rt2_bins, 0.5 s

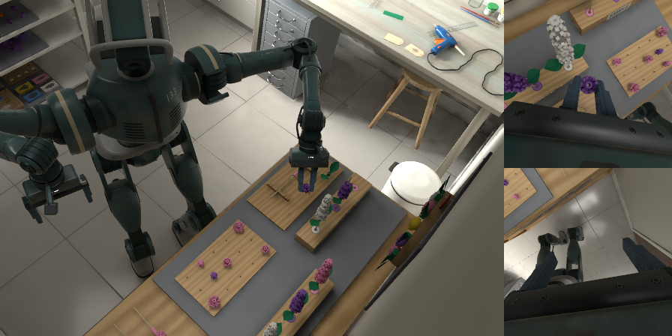R 313 -314 385, 0 0 -100, 0 -100 0, 110. L 472 329 221, 47 -26 -84, -47 -88 1, 24. Base. Camera 980 -279 1369, -46 35 -82, 51 85 8

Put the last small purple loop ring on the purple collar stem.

0 128 128 128 128 128 128 0 118 200 168 128 128 128 206 128 128 128
